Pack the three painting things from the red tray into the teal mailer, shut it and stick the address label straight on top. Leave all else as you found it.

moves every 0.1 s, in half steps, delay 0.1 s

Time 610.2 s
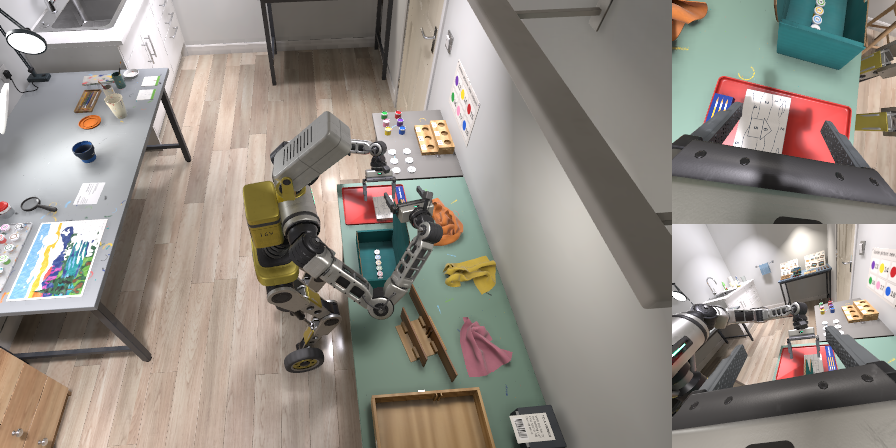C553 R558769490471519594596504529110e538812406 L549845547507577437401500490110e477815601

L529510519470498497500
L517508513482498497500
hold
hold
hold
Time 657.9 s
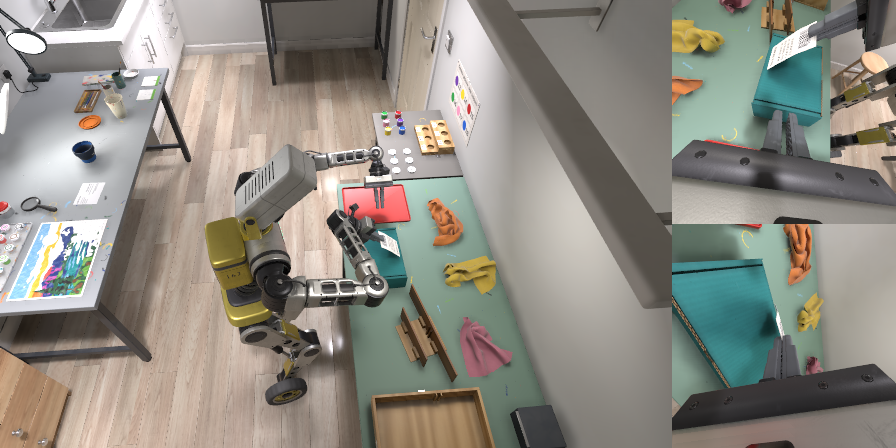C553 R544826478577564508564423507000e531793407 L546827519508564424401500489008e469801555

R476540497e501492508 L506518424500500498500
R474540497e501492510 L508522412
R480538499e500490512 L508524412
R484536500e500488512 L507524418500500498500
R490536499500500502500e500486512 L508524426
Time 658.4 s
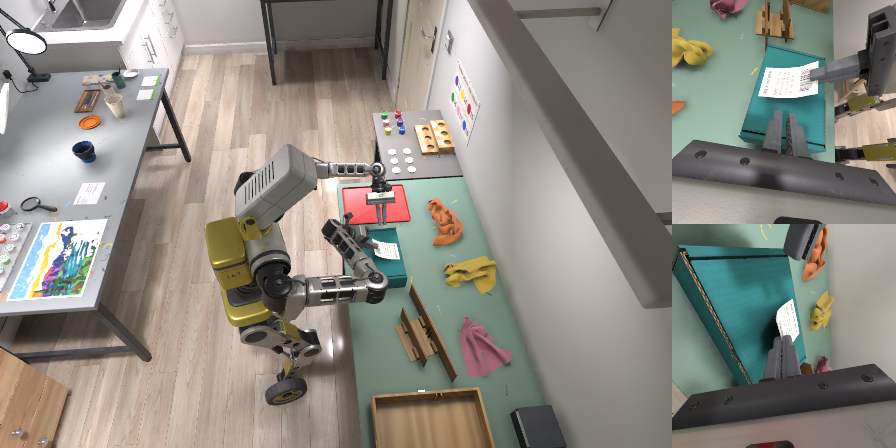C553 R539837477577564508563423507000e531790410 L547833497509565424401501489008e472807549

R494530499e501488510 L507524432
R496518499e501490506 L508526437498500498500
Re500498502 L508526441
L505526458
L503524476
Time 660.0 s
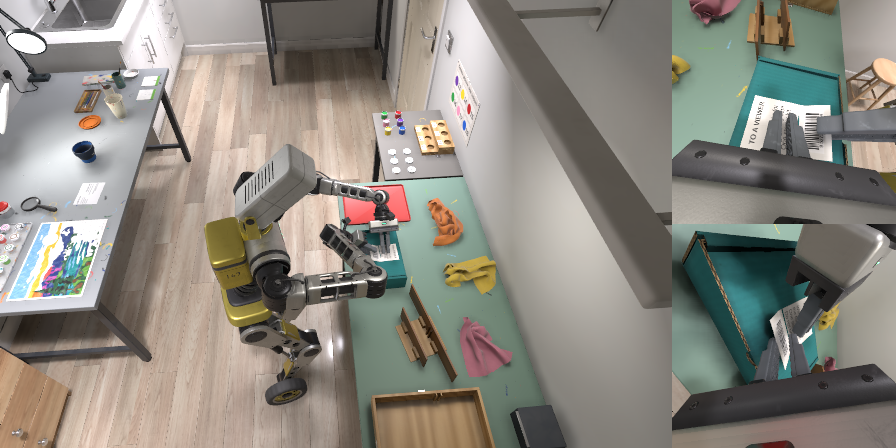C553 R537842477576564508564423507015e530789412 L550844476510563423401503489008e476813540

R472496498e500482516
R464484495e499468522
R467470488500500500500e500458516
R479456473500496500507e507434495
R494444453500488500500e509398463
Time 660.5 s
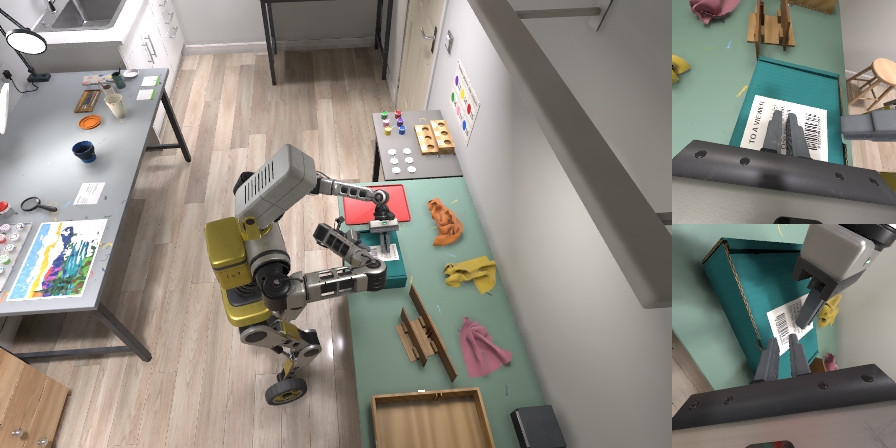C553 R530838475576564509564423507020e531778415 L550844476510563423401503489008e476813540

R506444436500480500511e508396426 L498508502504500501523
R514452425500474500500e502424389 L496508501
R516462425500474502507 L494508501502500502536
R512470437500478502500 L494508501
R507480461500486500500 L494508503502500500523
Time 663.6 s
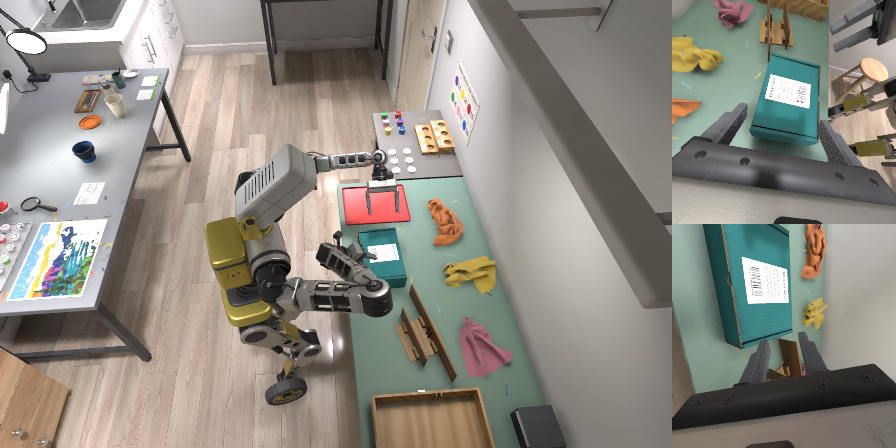C553 R533823453571565527560424523040e529758382 L548821508508564424401500489098e472799553

hold
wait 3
L502502500
hold
hold
hold
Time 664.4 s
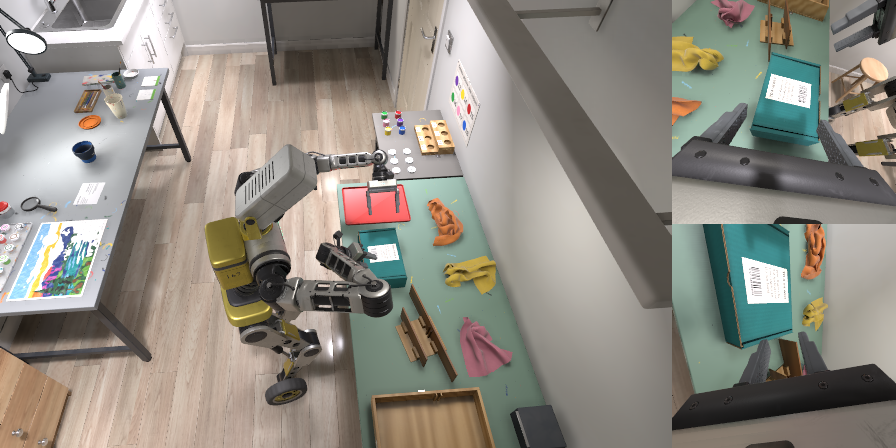C553 R533823453571565527560424523040e529758382 L548821508508564424401500489098e473799552

hold
hold
hold
hold
hold
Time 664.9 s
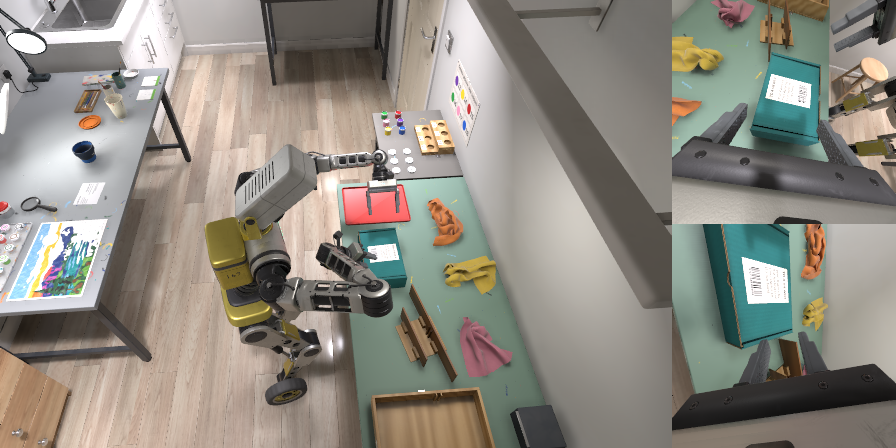C553 R533823453571565527560424523040e529758382 L548821508508564424401500489098e473799552

hold
hold
hold
hold
hold
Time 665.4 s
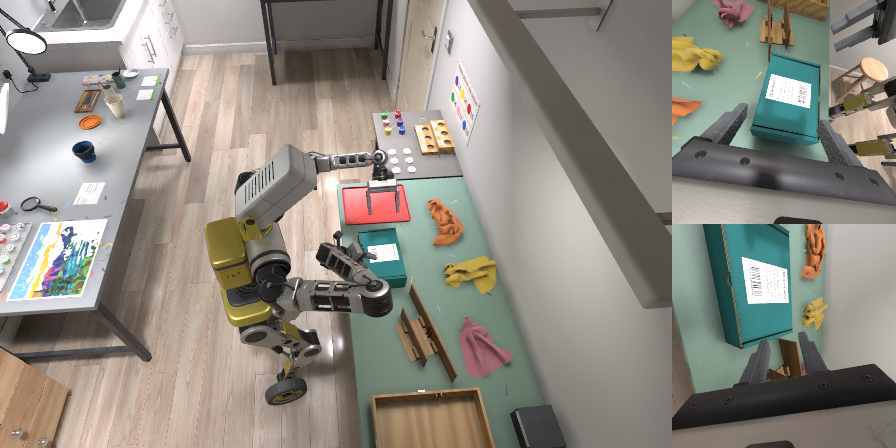C553 R533823453571565527560424523040e529758382 L548821508508564424401500489098e473799552

done
